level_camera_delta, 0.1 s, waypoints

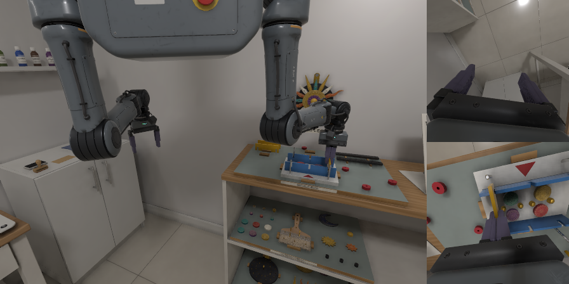R 462 372 780, 0 100 0, -91 0 42, 5. L -304 307 845, 0 100 0, -82 0 -57, 94. Base. Camera 456, -1 33 94, 100 4 0

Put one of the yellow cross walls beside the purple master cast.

R500511500500499500495 L500500500500501500500 B500500500
